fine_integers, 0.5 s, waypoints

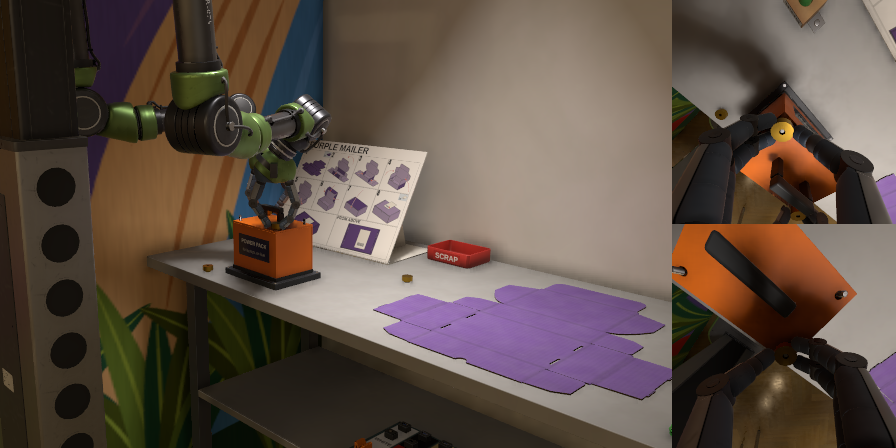R 382 -63 946, 0 0 -100, 72 -69 0, 17, tips 0 -18 145, 12 16 147, -12 16 146. L 464 63 945, -1 0 -100, 69 -72 0, 17, tips 0 18 144, 12 -17 146, -12 -16 146. Base. Camera -584 -1236 1285, 68 70 -22, 72 -70 1
38160,-6291,94631,-28884,-12299,-34,1716,0,-1801,14510,1152,1610,14654,-1151,1640,14625,46378,6271,94469,29141,11719,-133,1650,0,1756,14375,1151,-1656,14587,-1152,-1552,14623,0,0,0

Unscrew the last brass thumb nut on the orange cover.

38323,-6256,94668,-31405,1530,-22,2745,0,-2110,14512,1152,1953,14649,-1151,2018,14628,46182,6167,94489,31319,-2109,-84,2385,0,2094,14482,1152,-1896,14640,-1151,-1774,14670,-2,4,1
